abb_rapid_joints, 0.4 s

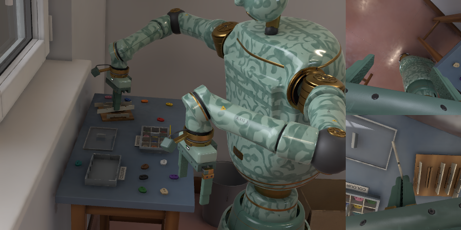R joints 78 85 -81 114 107 -90 50, 415 -436 75, 5 -1 -100, 12 -99 2, 1. L joints 104 61 -86 116 132 -116 94, 455 280 190, -1 0 -100, 0 -100 0, 110. Torso joints 249. Base. Camera 963 1216 868, -39 -82 -42, -92 39 7
T_ROB_R: MoveAbsJ [78.0,84.7,-80.7,114.2,106.7,-90.2,50.1], vmax, fine, tool0;
T_ROB_R: g_MoveTo 1.5;
T_ROB_L: MoveAbsJ [103.8,61.0,-86.4,116.3,132.3,-115.9,94.1], vmax, fine, tool0;
T_ROB_L: g_MoveTo 110.0;
Set_torso [248.6];
Set_base [0.0,0.0,0.0];

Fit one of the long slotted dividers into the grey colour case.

T_ROB_R: MoveAbsJ [85.4,69.1,-85.3,117.8,104.3,-97.0,53.9], vmax, fine, tool0;
T_ROB_R: g_MoveTo 0.3;
T_ROB_L: MoveAbsJ [103.8,61.0,-86.4,116.4,132.4,-115.9,94.1], vmax, fine, tool0;
Set_base [0.1,0.0,0.0];
